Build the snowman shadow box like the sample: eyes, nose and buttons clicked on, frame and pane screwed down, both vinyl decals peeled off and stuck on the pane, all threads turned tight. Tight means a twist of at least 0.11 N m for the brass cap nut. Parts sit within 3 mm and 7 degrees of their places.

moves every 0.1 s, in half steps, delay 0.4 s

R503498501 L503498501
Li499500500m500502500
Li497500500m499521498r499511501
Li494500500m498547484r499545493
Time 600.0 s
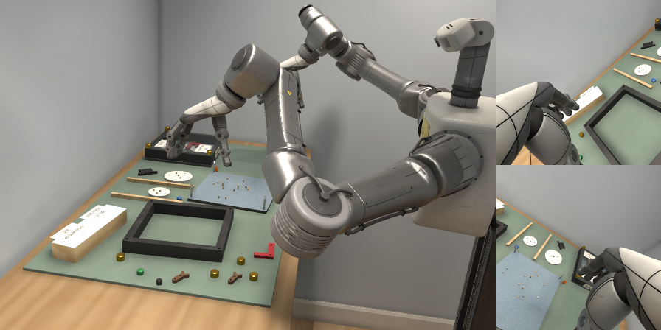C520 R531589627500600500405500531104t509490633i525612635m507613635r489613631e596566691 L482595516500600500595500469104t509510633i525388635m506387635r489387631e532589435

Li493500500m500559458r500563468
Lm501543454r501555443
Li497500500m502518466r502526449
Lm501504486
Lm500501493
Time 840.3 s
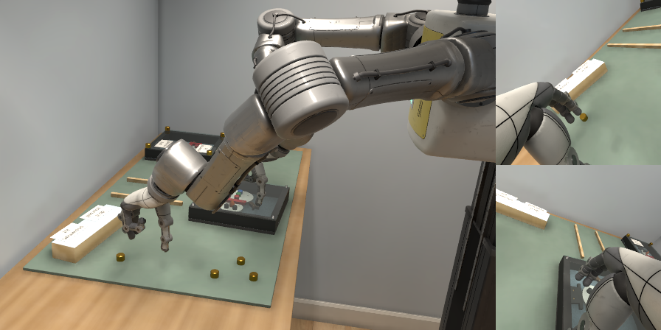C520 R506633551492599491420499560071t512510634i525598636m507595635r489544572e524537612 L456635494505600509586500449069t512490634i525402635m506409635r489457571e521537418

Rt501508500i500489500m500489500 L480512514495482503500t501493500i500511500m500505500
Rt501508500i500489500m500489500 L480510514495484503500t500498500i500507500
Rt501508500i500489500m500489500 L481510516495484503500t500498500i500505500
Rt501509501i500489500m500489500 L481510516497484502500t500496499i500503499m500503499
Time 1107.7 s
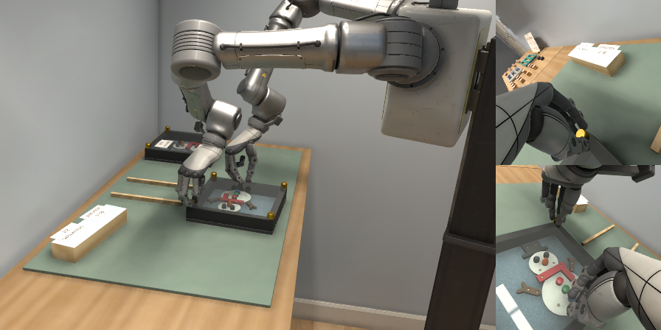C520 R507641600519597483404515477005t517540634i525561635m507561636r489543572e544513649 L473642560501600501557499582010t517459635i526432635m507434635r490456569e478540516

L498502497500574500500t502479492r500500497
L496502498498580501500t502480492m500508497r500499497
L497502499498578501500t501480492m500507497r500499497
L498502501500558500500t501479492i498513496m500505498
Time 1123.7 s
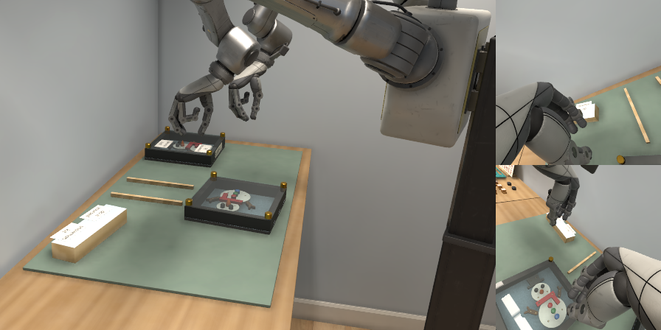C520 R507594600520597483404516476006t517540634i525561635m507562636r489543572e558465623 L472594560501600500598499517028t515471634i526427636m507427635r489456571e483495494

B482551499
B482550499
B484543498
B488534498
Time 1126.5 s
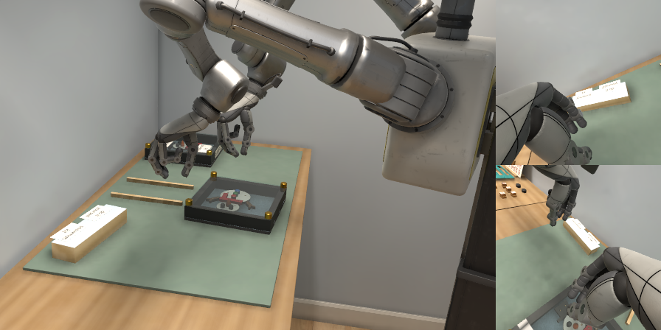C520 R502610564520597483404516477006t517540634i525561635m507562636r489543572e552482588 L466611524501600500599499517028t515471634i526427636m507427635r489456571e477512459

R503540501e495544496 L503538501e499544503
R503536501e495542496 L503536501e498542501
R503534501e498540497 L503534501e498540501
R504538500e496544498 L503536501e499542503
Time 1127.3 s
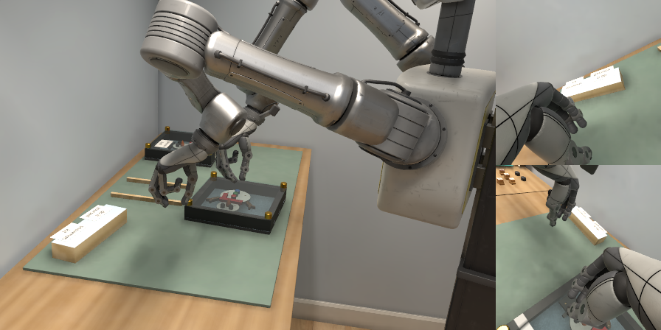C520 R502627564520597483404516477006t517540634i525561635m507562636r489543572e552500588 L466628524501600500599499517028t515471634i526427636m507427635r489456571e477530459

hold
hold
hold
hold
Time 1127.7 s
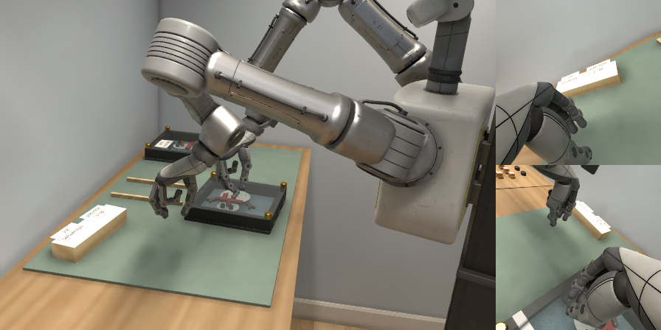C520 R502632564520597483404516477006t517540634i525561635m507562636r489543572e553504586 L466633524501600500599499517028t515471634i526427636m507427635r489456571e477534458

Lt500501500i500498500m500501500
Lt498509502i498488502m499508496
Lt496523502i496474502m499523476
Lt495533500i495468500m500524458
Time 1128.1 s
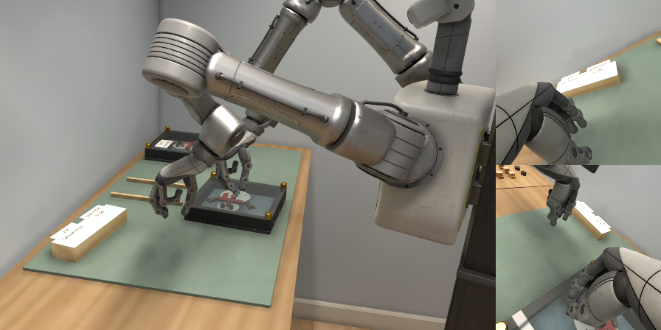C520 R502633564520597483404516477006t517540634i525561635m507562636r489543572e553504586 L466633524501600500599499517028t515471634i526427636m507427635r489456571e477534458

Lt495530497i494473497m501515454
Li494485496m501501472
R503498501 Lt499507498m500500487
Lm500501495
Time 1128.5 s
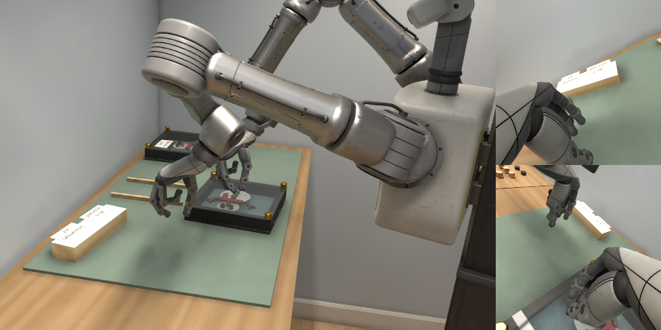C520 R502633564520597483404516477006t517540634i525561635m507562636r489543572e553504586 L466633524501600500599499517043t512486636i523409638m505444620r489456571e477534458

hold
R506498515502508503500 L492500502500502500500t501496501i500502500
R514496540506520506500 L471500503500506500500t501493501i500505500
R520492562511536510500 L449502504500512500500t502490501i500508500
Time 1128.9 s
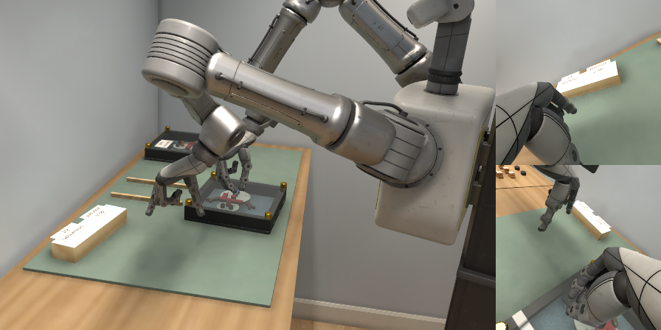C520 R502632564520597483404516477006t517540634i525561635m507562636r489543572e553504586 L466633524501600500599499517072t509510633i517391635m506452582r489456571e477534458

R524488576518552515500 L434506506500518500500t502490500i500505499
R527486579521558513500e539510586 L416508507501524502500t501496499
R525486571519552510500e523506544 L400510507501532502500t501498500i500498499
R519490556517540506500e514510536 L392512505501536502500
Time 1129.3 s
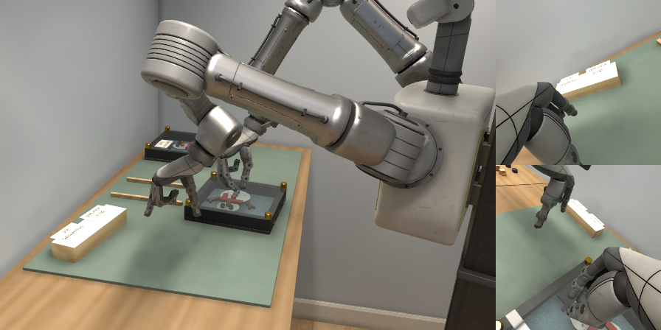C520 R503632570515598484402513489006t517540634i525561635m507562636r489543572e558503597 L462634524501600500599499513063t510505634i517398637m506453580r489456571e477535455

R514496543514526504500e511518538 L395514503501534502500t500490501i500508501m500500499r500500499
R508498530508514502500e507516528 L408510505503528501500t500499500i500501500m500499500r500500501
R506498515503506501500 L424506505504522502500t500498500i500502500r500500501
L438502504502516503500t500483499i501517499m500500498r500500498
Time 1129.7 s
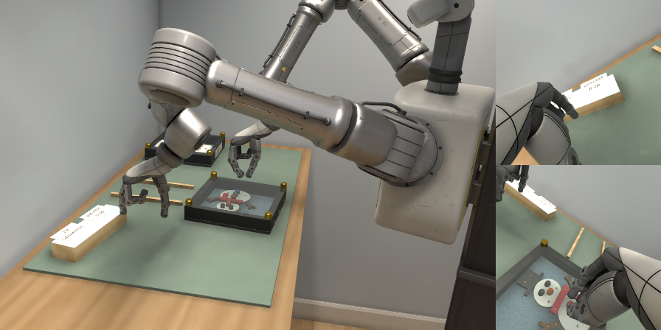C520 R507629587501600495404503529006t517540634i525561635m507562636r489543572e565505613 L442636526501600499600499492055t511498634i517401636m506453580r489456571e476539451

L455502503501512502500t500501499i500498499m500500501r500501500
L471500503t500496500i500504500m500501500r500500499
Lt498511499i499489499m500500502r500500501
R503500501 Lt499506500
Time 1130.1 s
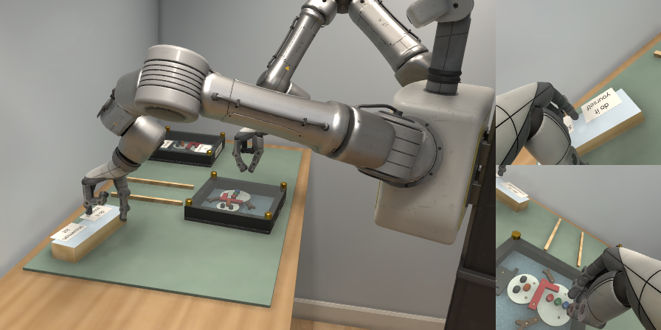C520 R509629592500600500408500539006t517540634i525561635m507562636r489543572e567507616 L422639527501600499596499473050t511494634i516403636m506453580r489456572e475545450

L503496501501500502500r500500501
Li500498500
L504508500
L507524500501502502500
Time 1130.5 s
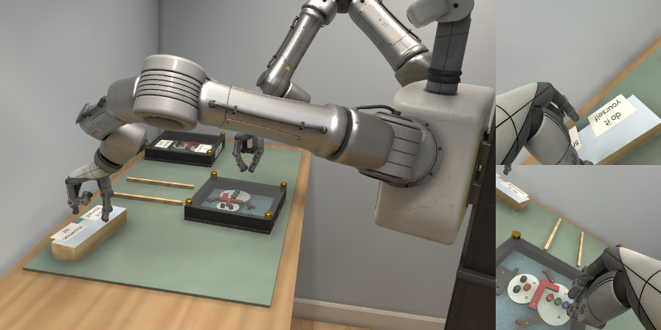C520 R509629592500600500408500538006t517540634i525561635m507562636r489543572e567507616 L417639527501600500595499469046t512492634i516406636m506453580r489457571e474547450

L505534501
L503534501
L503526501
L504516500
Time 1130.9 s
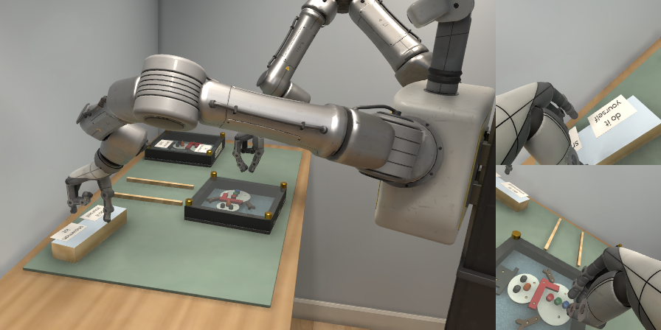C520 R509629592500600500408500538006t517540634i525561635m507562636r489543572e567507616 L417640527500600500595500469052t511496634i516402635m506453581r489457571e474548450

L504508500
L503502501
hold
hold
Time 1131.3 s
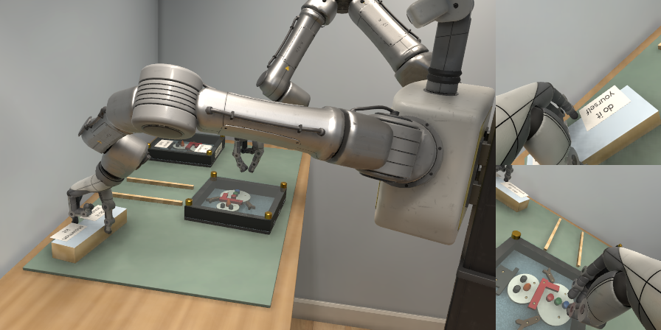C520 R509629592500600500408500538006t517540634i525561635m507562636r489543572e567507616 L417648527500600500595500468052t511496634i516402635m506453581r489457571e473551452

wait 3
L503496501
hold
L502496499
hold
hold
Li500502500
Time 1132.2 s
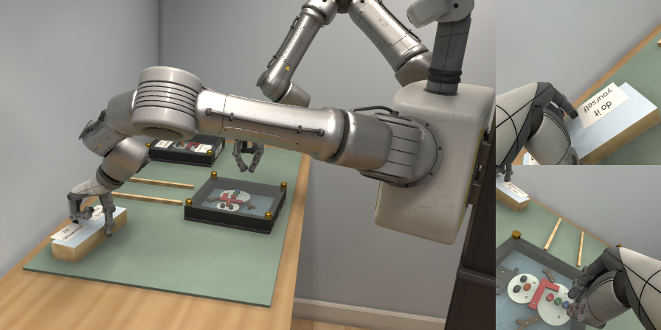C520 R509629592500600500408500538006t517540634i525561635m507562636r489543572e567507616 L417648527500600500595500468052t511496634i516402635m506453581r489457571e473552452

Lt501496500i500505500
Li500505500
Li500505500
Lt501496500i500505500
Li500505500
Lt501496500i500505500
Li500505500
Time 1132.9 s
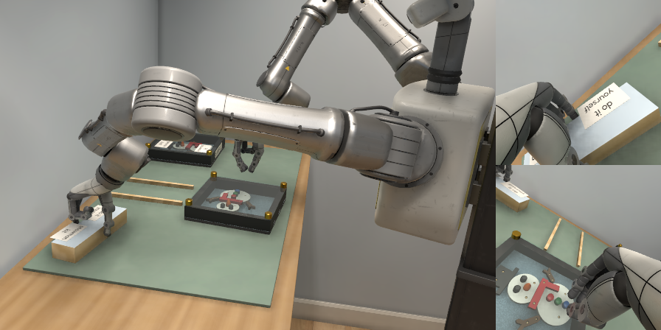C520 R509629592500600500408500538006t517540634i525561635m507562636r489543572e567507616 L417648527500600501595500468046t512492634i516407635m506453581r489457571e473552452

Lt500497500i500505500
Li500499500
Lt500501500i500501500
Lt500494500i501508500m500500498r500500499
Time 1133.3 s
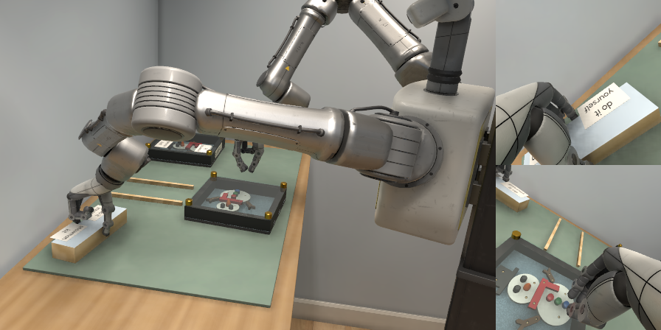C520 R509629592500600500408500538006t517540634i525561635m507562636r489543572e567507616 L417648527500600501595500468039t512488634i516413635m506453581r489457571e473552452

Lt501486499i502517498m500500496r500500497
Lt501480498i502521497
Lt501481497m500500497r500500497
Lt501479497i501520496m501500497r500500497
Lt501479497m501500497r500500497
Lt501479497i502520496m500500497r500500497
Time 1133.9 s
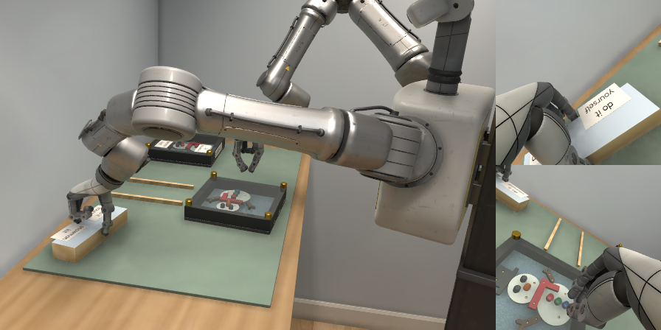C520 R509629592500600500408500538006t517540634i525561635m507562636r489543572e567507616 L417648527500600501595500468036t512487634i517416636m506453577r489457569e473552452

Lt501479497m500500497r500499497
L504496500t501479497m500500497r500499497
L504496500500502500500t501479497m500500497r500499497
L506496499500506500500t501480497m500500497
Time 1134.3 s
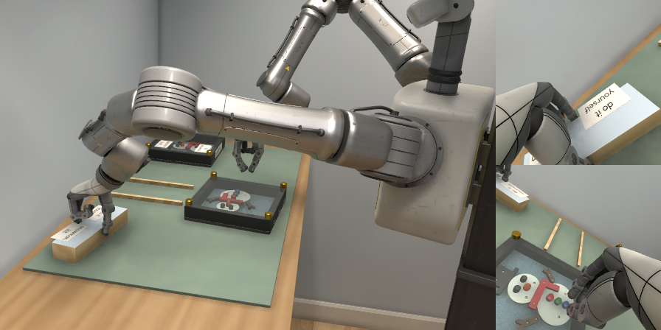C520 R509629592500600500408500538006t517540634i525561635m507562636r489543572e567507616 L417648527500600501595500468036t512487634i516416635m507453574r489457565e473552452

L510496497500510500500t501479497m500499497r500499498e500498500
L511496496501512502500t501480497
L515496494499518503500t501480497r500499499
L518496492500524500500t501480497r500499499
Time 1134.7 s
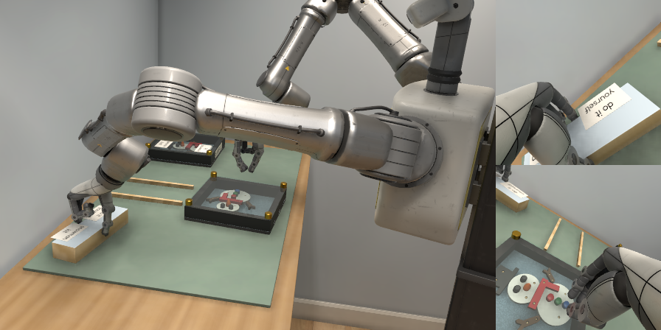C520 R509629592500600500408500538006t517540634i525561635m507562636r489543572e567507616 L417648527500600500594500467036t513486634i517416635m507453570r489455562e473552451

L520496491500526500500t501480497
L519496489500528500500t501480497
L523496489499532498500t501480497
L523496489500532500500t501480497
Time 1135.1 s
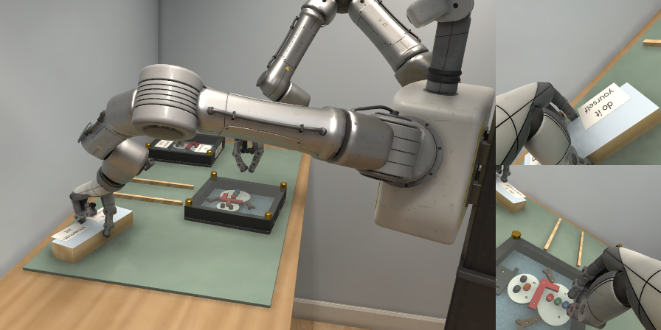C520 R509629592500600500408500538006t517540634i525561635m507562636r489543572e567507616 L420648526499600500589501454036t513486634i517416635m507452568r489454560e474550447

L517496493500522500500t501480497
L510496497502512499500t501480497
Lt501480497
Lt501480497
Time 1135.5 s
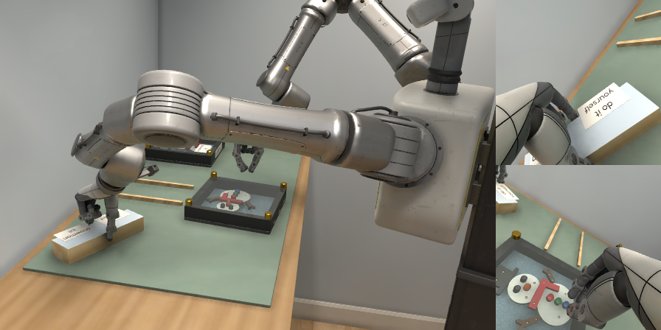C520 R509629592500600500408500538006t517540634i525561635m507562636r489543572e567507616 L424648523499600500576500435036t513486634i516416635m507452568r489454560e475552440

Lt501480497
Lt501480497
Lt501485499i501515498
Lt500495500i500505500
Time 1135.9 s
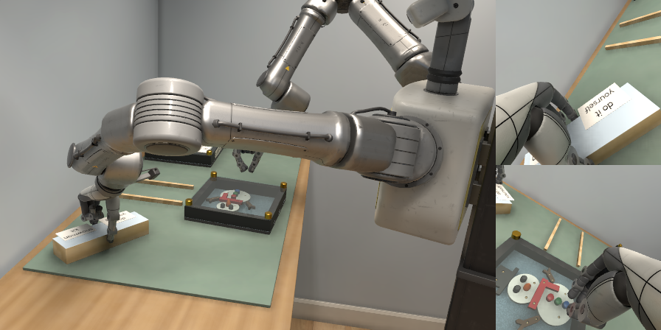C520 R509629592500600500408500538006t517540634i525561635m507562636r489543572e567507616 L424648523500600501573501431036t513486634i517416635m507452568r489454560e476553438

Lt500501500i500499500
hold
Li500499500
Lt500501500
Lt499503500i500497500
Lt499507500i500492500m500501504r500501503
Lt499507500i500490500m500501507r500501506
Lt499504500m500502508r500501507
Lt500501500m500500507r500501506
Lm500500505r500501505
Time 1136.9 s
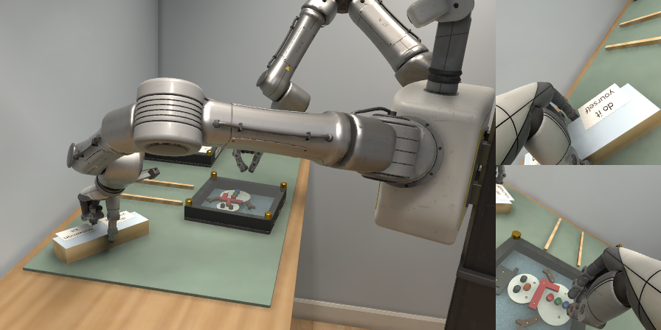C520 R509629592500600500408500538006t517540634i525561635m507562636r489543572e567507616 L424648523500600501573501432044t512491634i517411636m507452569r489454560e476553438

Lt500499500r500501504
Lm500500502
hold
L504494500
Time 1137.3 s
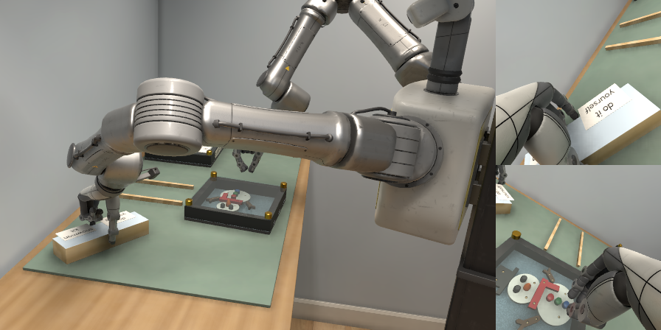C520 R509629592500600500408500538006t517540634i525561635m507562636r489543572e567507616 L424648523500600501573501432051t511495634i516404636m507453578r489456569e476553438

L504488500
L503478501
L503470501
L504460500
L505454501
